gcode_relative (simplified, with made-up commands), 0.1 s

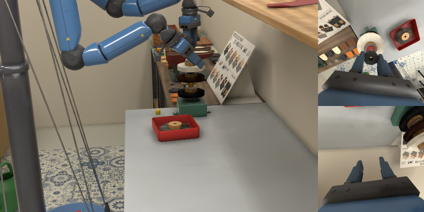R 550 -297 277, 71 3 -71, -3 100 0, 48. L 598 -86 303, 0 0 -100, -76 -65 -1, 38. Base. Camera -56 -1913 682, 25 91 -32, 96 -28 -4

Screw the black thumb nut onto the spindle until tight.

T2 G91 G1 X0.2 Y1.0 Z-0.4 A0.0 B0.0 C0.0 S28.5
